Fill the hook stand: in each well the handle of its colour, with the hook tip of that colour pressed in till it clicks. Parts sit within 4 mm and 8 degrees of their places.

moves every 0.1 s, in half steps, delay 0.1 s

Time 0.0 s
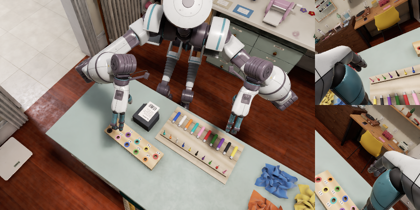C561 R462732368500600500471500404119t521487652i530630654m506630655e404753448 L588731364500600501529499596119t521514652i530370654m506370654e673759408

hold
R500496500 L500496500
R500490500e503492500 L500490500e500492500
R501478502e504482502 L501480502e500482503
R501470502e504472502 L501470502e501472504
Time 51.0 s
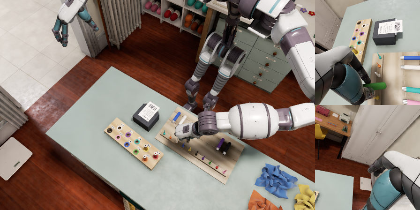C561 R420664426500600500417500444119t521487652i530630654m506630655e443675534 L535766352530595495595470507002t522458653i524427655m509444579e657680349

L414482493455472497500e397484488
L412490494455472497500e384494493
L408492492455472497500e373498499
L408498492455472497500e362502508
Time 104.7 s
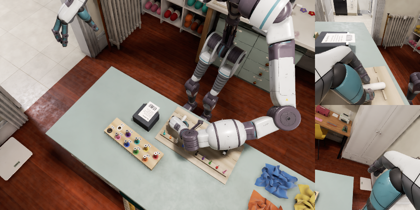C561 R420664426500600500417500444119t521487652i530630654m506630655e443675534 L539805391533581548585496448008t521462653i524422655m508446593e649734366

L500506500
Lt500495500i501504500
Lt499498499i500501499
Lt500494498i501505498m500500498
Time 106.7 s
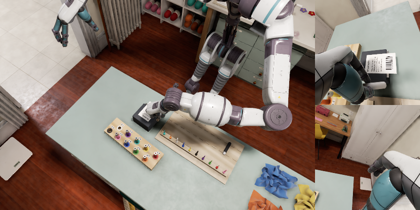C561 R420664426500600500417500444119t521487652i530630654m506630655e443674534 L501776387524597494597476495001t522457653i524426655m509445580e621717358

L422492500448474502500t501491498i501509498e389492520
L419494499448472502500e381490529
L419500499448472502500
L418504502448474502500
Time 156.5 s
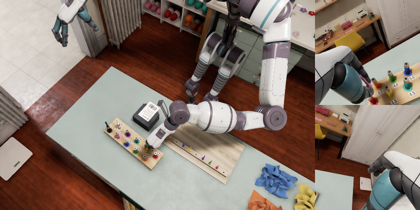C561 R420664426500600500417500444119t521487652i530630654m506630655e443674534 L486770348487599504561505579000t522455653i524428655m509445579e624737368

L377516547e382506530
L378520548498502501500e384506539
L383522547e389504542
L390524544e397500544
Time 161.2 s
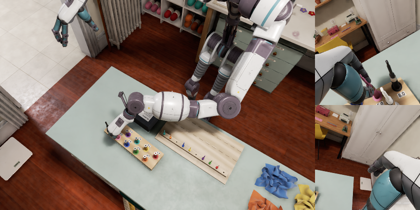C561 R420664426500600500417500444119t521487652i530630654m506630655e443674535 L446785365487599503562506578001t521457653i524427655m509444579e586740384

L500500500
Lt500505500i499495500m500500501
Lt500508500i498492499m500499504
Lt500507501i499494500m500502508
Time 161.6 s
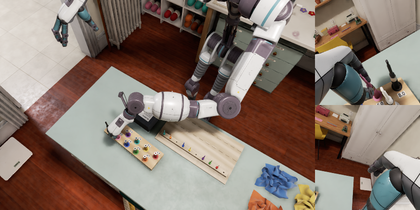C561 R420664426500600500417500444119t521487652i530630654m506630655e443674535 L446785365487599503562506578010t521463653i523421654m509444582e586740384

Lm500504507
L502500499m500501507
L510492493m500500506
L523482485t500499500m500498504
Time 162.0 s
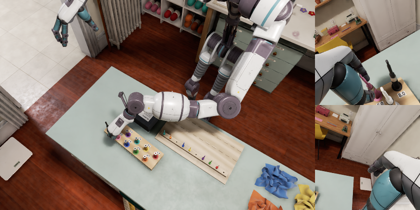C561 R420664426500600500417500444119t521487652i530630654m506630655e443674535 L447784364487599503562506578012t521465653i523419655m509446591e587740384

L548468468m500500503
L572456455
L598458450m500500501e592492452
L616468457t500498500i500502500e609494452
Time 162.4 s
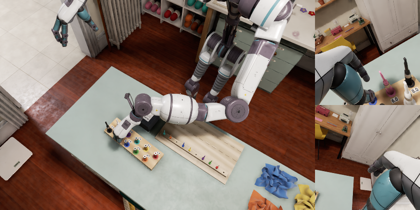C561 R420664426500600500417500444119t521487652i530630654m506630655e443674535 L464776355487599502562506579012t521464653i523419655m509446593e600739377

L629484464502498499500i500503499e622500459
L631494470t501493498i501507498m500500498e625502469
L631498473502498499500t500499500i500501500m499500500e627498475
L632502475502498499500t500497499i500503500m500500499e629492481
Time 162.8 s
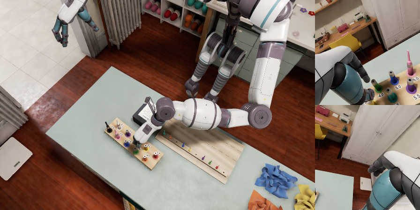C561 R420664426500600500417500444119t521487652i530630654m506630655e443674535 L487774350486599502561506579005t522460652i524424654m508446592e626739370

L633508476502496499500t500495499i501506499m500500496e630488486
L633510476t500502501i500499501m500500501
L633512476502498499500
L631512477502498499500i499495501
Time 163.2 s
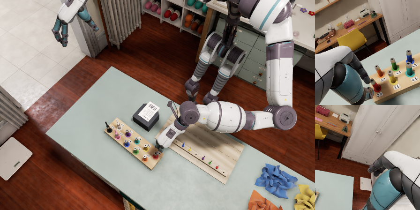C561 R420664426500600500417500444119t521487652i530630654m506630655e443674535 L514776345486599502559507581006t522461653i524423655m508446592e654736368

L631514477502496499500e629456504
L631516477e628444505
L630516476502498499500
L629520477502498499500
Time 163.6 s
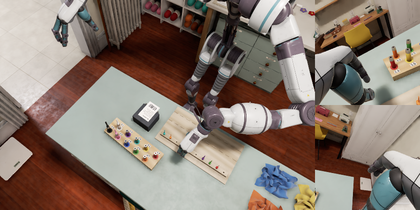C561 R420664426500600500417500444119t521487652i530630654m506630655e443675535 L542779340486599502557506582008t522462654i523422655m508446593e681725369

L621520477502498499500
L611522483
L580522486
L547520492
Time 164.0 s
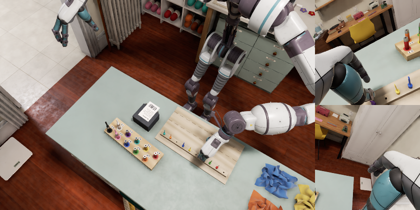C561 R421664426500600500417500444119t521487652i530630654m506630655e443674535 L565783336486599502556506582008t522462654i523422655m508446593e700712373

L519514495
hold
L500502500
hold
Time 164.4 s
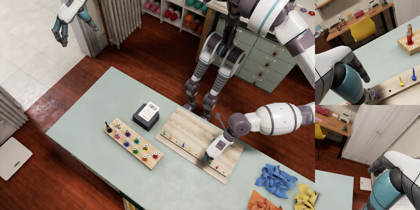C561 R420664426500600500417500444119t521487652i530630654m506630655e443674535 L567784335487599503556505582008t522462654i523422655m508446593e702710374

hold
hold
hold
hold
L499510498
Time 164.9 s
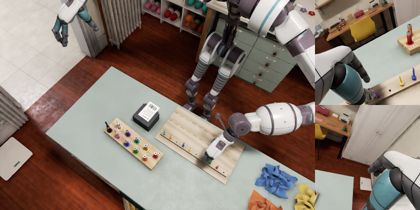C561 R420664426500600500417500444119t521487652i530630654m506630655e443674535 L567784335487599503556505582008t522462654i523422655m508446593e702710374

L499524498
L500540500
L502550499e494520505
L500556497e492522506
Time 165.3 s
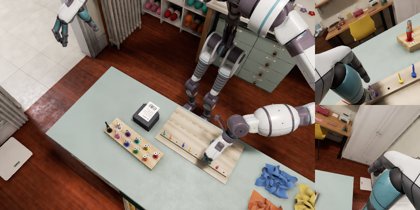C561 R420664426500600500417500444119t521487652i530630654m506630655e443674535 L567792335487599503556505582008t522462654i523422655m508446593e701714374

L499554498e492524506
L500544500
L501534502t500496500i500502500
L500516497t500493500i501505500
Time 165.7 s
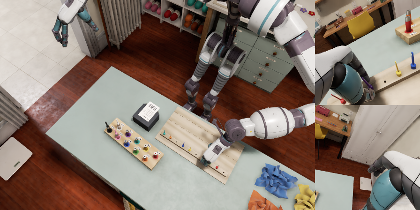C561 R420664426500600500417500444119t521487652i530630654m506630655e443675535 L567801335487599503556505582007t522462654i523422655m508446593e699718376

L500506500t500493500
Lt500494500i501505500
Lt500499499i500501500
Lt501493498i501507498m500500499
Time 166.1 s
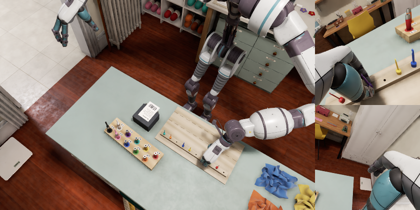C561 R420664426500600500417500444119t521487652i530630654m506630655e443674535 L567802335487599503556505582000t522456654i524426655m508446593e699718376

Lt501486495i502514495m500501496
L500498500t502481493i503518493
L500486500m500500496
L497472500t502487496i502512496m500500496
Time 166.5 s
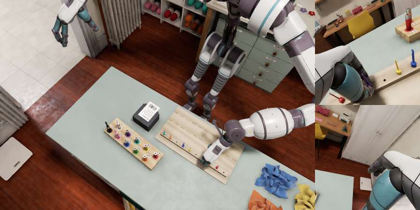C561 R420664426500600500417500444119t521487652i530630654m506630655e443674535 L567801335487599503556505582000t521454653i525428654m508446589e699718376

L490462500t502492498i501507498m500500496
L476458501m500500496
L446454506m501500496
L413452511m501500496
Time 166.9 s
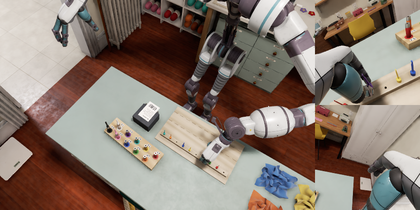C561 R420664426500600500417500444119t521487652i530630654m506630655e443674535 L561792335487599502556506582000t521455653i525428655m509446584e696718374

L391458518t502490497i501508497m500500496e410556481
L380462521500502500500t502491498i501507498m500499497e396558479
L377466527e388556482
L378472531499502498500t502492498m500498498e383552489
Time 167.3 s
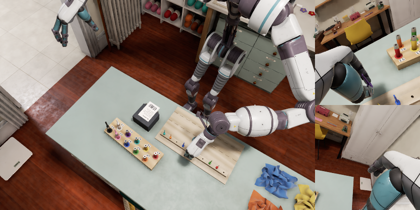C561 R420665426500600500417500444119t521487652i530630654m506630655e443675534 L537784340487599503557505582000t521455653i524427655m509445580e676730370

L378474535497504500500t502491497i501509497m500499499e381544493
L380478537498504501500t502490497i501511497e381538496
L380486541t503488496i502513496e380536501
L378482541500502500500t502490497i502511497e378528505
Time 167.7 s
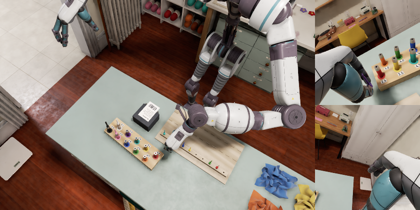C561 R420665426500600500417500444119t521487652i530630654m506630655e443675534 L512780348487599503559505581000t521455653i524427655m509444579e651739369

L378482541498504501500t502488496i502512496e376520509
L381490546t502489497i501510497e380516514
L383492547498502501500t502488496i501512496e381514519
L380488547498502501500t502486495i502514495e380506524
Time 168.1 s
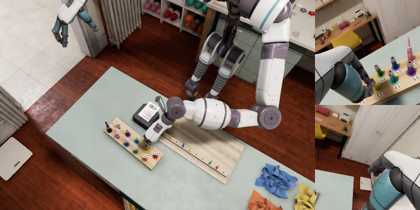C561 R420664426500600500417500444119t521487652i530630654m506630655e443674534 L483776358487599503561505579000t521455653i524428655m509444579e625742372

L385496548500502500500t503484494i503516494e385504528
L394500546t503482494i503518493e395502530
L421506538e422502527
L448508525i503517494
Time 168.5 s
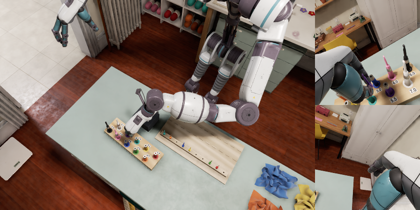C561 R420665426500600500417500444119t521487652i530630654m506630655e443674535 L465776366488599504562505578000t521455653i524428654m509444579e603742378

L477506510
Lt503487496i502511496
L502500499t503493498i501507498
hold
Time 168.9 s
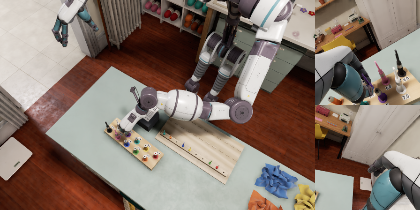C561 R420664426500600500417500444119t521487652i530630654m506630655e443674535 L462777368487599503562505579000t522455653i524427655m509444579e600742379

Lt502492498
Lt501492498
hold
hold
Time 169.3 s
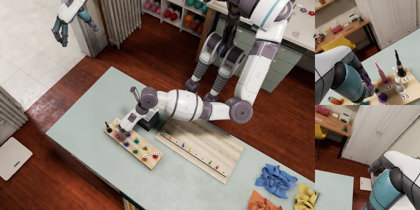C561 R420664426500600500417500444119t521487652i530630654m506630655e443674535 L462777368487599503562506579000t522455653i524427655m509444579e601742379

L499506506500500503500
L497510510498500504500
L496514508
L495514504498500501500
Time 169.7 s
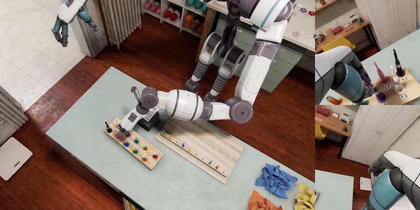C561 R420664426500600500417500444119t521487652i530630654m506630655e443674535 L461779369485599502561507579000t522455653i524427655m509444579e601744380

L498512501
L501510502
L500506500
L500506500
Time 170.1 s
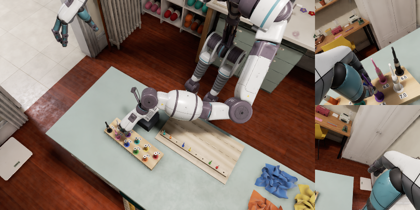C561 R420664426500600500417500444119t521487652i530630654m506630655e443674535 L461781369485599502561508579000t522455653i524427655m509444579e601745381

L500508500
L500508500
L500508500t502491497i501509497
L500508500t502490497i501511496
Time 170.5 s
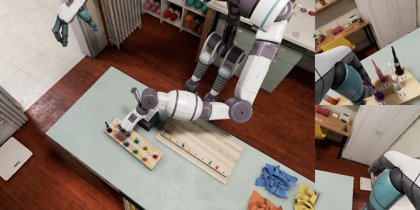C561 R420664426500600500417500444119t521487652i530630654m506630655e443674535 L461782369485599502561508578000t522454653i524427655m509444579e601745381

Lt502488496i502513495
Lt502486496i502514495
Lt502483494i503517494
L500500500
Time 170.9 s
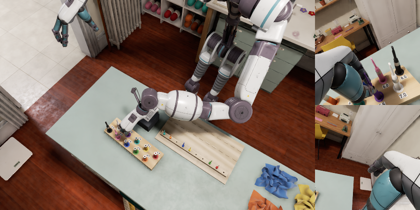C561 R420664426500600500417500444119t521487652i530630654m506630655e443674535 L461782369485599502561508578000t522454653i524428654m509444579e601745381

L500494500t502483494
L500494497i503518494
L499496496t502489497i502512496
Lt501494499i501508498
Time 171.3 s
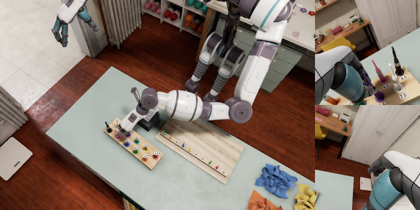C561 R420664426500600500417500444119t521487652i530630654m506630655e443674535 L461781369485599502561508579000t522454653i524428655m509444579e601745381

L500504500t501493498
L500508500
L500510500
L500508500t501491497i501509497
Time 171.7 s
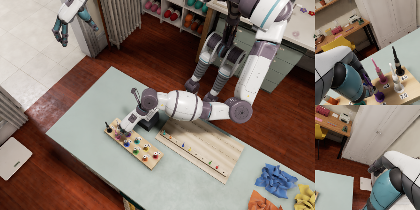C561 R420664426500600500417500444119t521487652i530630654m506630655e443674535 L461781369485599502561508578000t522455653i524428655m509444579e601745381

Lt502490497i502511496
Lt502488497i502512496
Lt502486495i502514495
Lt502483494i502516494
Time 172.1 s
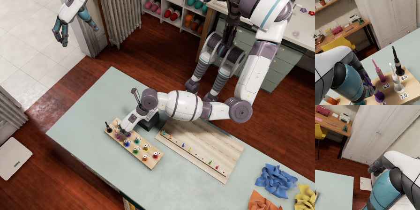C561 R420664426500600500417500444119t521487652i530630654m506630655e443674535 L461782369485599502561508578000t522455653i524428654m509444579e601745381

L500508500t502482494i503517494
hold
hold
L501510502t503481493i504520492
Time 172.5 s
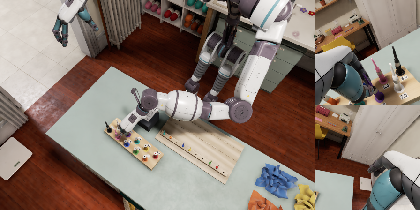C561 R420664426500600500417500444119t521487652i530630654m506630655e443674535 L461782369485599502561508578000t522454653i524428654m509444579e601745381

L500514500t503479493i504521492
L500518500t503479492i503522491
L500520500
hold
